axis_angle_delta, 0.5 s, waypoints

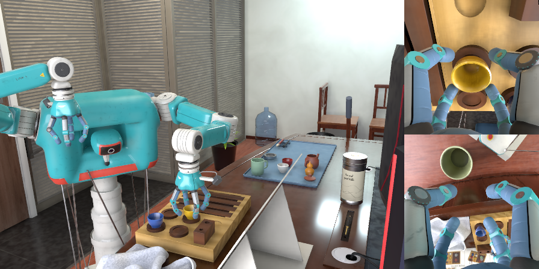R 310 -137 280, -1 0 -100, 24 97 0, 51, tips 0 -32 123, 32 0 123, 0 32 123, -32 0 123. L 540 157 73, 0 1 -100, 100 -9 -1, 58, tips 0 36 123, 36 0 123, 0 -36 123, -36 0 123. Base. Camera 1416 -214 564, -87 41 -26, 44 90 -3

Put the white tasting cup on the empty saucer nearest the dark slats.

right position: 0.0 0.0 0.0; gripper: 5.1; thumb: 0.0 0.0 0.1; index: 0.0 0.0 0.0; middle: 0.0 0.0 0.0; ring: 0.0 0.0 0.0
left position: -0.9 2.0 3.2; gripper: 5.8; thumb: 0.0 0.0 0.0; index: 0.0 0.0 0.0; middle: 0.0 0.0 0.0; ring: 0.0 0.0 0.0
base: 0.0 0.0 0.0
